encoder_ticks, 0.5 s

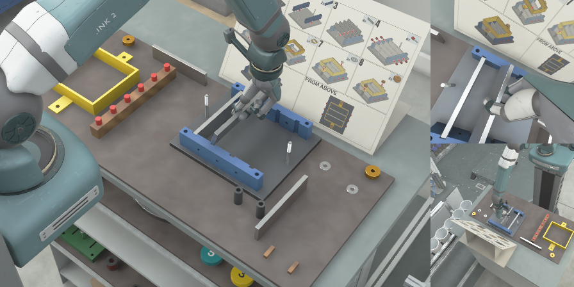R joints 10 58 91 32 8, 540 -62 83, -59 19 -78, 74 -25 -62, 0, tips 46 45 118, 20 40 113, 6 40 64. Torso joints 835. Base. Camera -243 -622 1079, 52 42 -74, 63 -78 0
2159,2711,3088,2407,2144,0,46,45,118,20,40,113,6,40,64,835,0,0,2048

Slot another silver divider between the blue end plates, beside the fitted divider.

2156,2724,3082,2400,2148,0,35,56,116,19,38,112,6,40,64,835,0,0,2048
